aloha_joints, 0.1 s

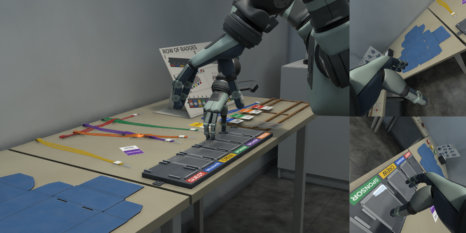R joints 138 8 6 132 -25 7 -71, 377 -80 66, 0 0 -100, 37 93 0, 69, tips 12 -2 105, 20 80 106, 5 80 105, -9 34 56. L joints 155 2 -86 121 -71 -21 -35, 328 458 270, 0 0 -100, -100 0 0, 81, tips 13 10 103, 18 -89 104, 3 -90 105, -11 -90 102. Torso joints 665. Base. Camera 231 1182 427, 20 -95 -24, -98 -21 -2
[2.697, 0.040, -1.498, 2.104, -1.238, -0.364, -0.615, 1.00, 0.013, 0.010, 0.103, 0.018, -0.089, 0.104, 0.003, -0.090, 0.105, -0.011, -0.090, 0.102, 2.410, 0.142, 0.097, 2.304, -0.436, 0.118, -1.234, 0.85, 0.012, -0.002, 0.105, 0.020, 0.080, 0.106, 0.005, 0.080, 0.105, -0.009, 0.034, 0.056, 0.665, 0.000, 0.000, 0.000]

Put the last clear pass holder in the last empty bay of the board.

[2.698, 0.039, -1.499, 2.105, -1.238, -0.364, -0.616, 1.00, 0.013, 0.010, 0.103, 0.018, -0.089, 0.104, 0.003, -0.090, 0.105, -0.011, -0.090, 0.102, 2.454, 0.275, -0.066, 2.395, -0.468, 0.068, -1.435, 0.86, 0.013, -0.001, 0.105, 0.020, 0.079, 0.105, 0.005, 0.080, 0.105, -0.009, 0.034, 0.056, 0.665, 0.000, 0.000, 0.000]
